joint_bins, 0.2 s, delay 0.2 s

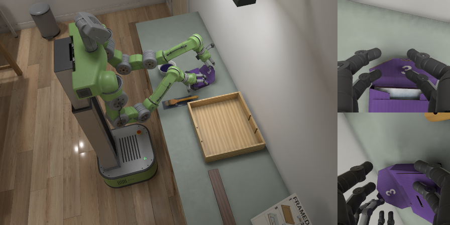R joints -22 -8 55 82 138 99 5, 622 -29 61, 74 9 -67, -66 31 -68, 60, tips 18 -38 147, 18 38 147, -18 38 147, -18 -38 147. L joints -12 31 55 32 28 -114 146, 724 108 87, 44 8 -89, 17 -99 0, 37, tips 19 27 147, 18 -26 147, -18 -27 146, -18 27 146. Torso joints 535. Base. Camera 197 -1199 1429, 10 59 -80, 97 -25 -7

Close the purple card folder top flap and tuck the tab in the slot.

128 128 128 128 128 128 128 126 128 128 128 128 128 128 128 127 128 128 128 128 127 159 104 105 134 129 131 76 128 128 128 128 128 128 128 128 128 128 128 128 128 128 128 128
